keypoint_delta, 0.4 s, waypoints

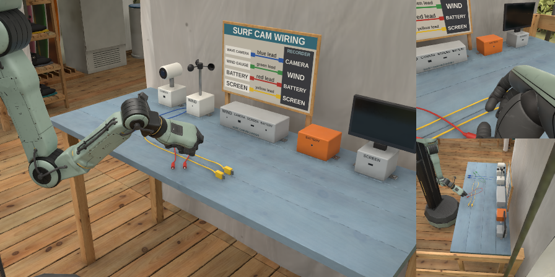R -82 600 1224, -3 81 58, 100 0 5, 10, tips 22 36 128, 24 77 130, 8 52 90, -13 48 80. Base. Camera 1491, 0 42 91, 100 0 0

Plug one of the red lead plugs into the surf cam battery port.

R499499497496500501505500501t500499500i500500500m500500500r500501500 B508500511
